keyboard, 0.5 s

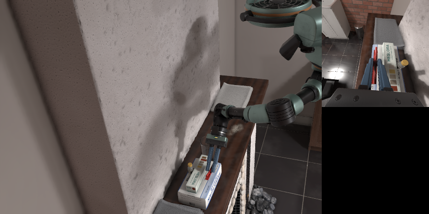R 88 975 1005, -32 69 -65, -90 0 44, 12. Camera 1096, -6 54 84, 99 12 0

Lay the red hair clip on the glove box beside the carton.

> f35 s5 q1 x3
